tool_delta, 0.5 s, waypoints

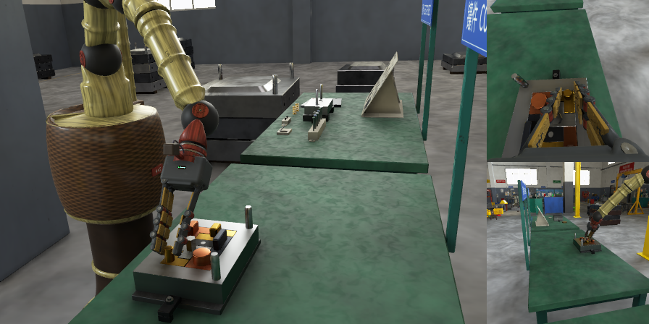R -166 413 737, -22 72 -65, -95 0 31, 28. Camera 501, -2 33 95, 100 5 0

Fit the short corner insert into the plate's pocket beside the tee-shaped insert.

R519497472
